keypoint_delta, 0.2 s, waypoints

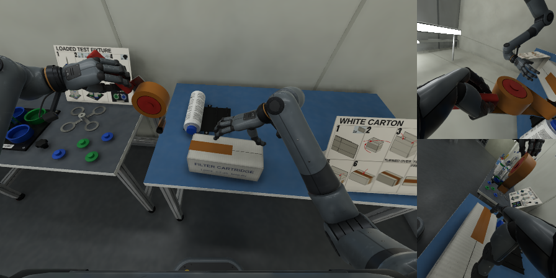R 109 510 392, -2 100 0, -97 -2 22, 96, tips 17 -36 106, 32 130 106, 6 131 108, -20 131 104. L -250 312 450, 56 62 54, -77 63 8, 16, tips 17 -29 123, 25 -60 124, 6 -62 123, -14 -61 121. Base. Head 0 52. Camera 1467, 0 78 62, 100 0 0

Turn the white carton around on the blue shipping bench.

R489503504501501541498499451t500500500i500500500m500500500r500500500 L500499499512490499488509502t505465486i498520491m500508496r500507498 E500501
